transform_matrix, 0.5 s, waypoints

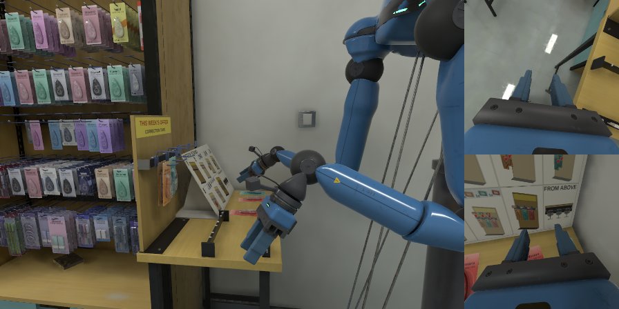R 531 -519 113, 79 -24 -56, -12 -96 25, 52. L 429 195 117, 55 14 -82, 24 -97 0, 40. Base. Camera 384 719 410, 15 -98 -14, -99 -15 -2
right matrix: 0.596 -0.121 0.794 0.531 0.129 -0.961 -0.243 -0.519 0.793 0.247 -0.557 0.113; gripper: 0.052
left matrix: 0.798 0.239 0.553 0.429 0.196 -0.971 0.136 0.195 0.569 0.000 -0.822 0.117; gripper: 0.040
base: 0.000 0.000 0.000

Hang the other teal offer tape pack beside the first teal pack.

right matrix: 0.833 -0.037 0.552 0.456 -0.024 -0.999 -0.032 -0.612 0.553 0.013 -0.833 0.065
left matrix: 0.798 0.239 0.553 0.429 0.196 -0.971 0.137 0.195 0.569 -0.001 -0.822 0.117
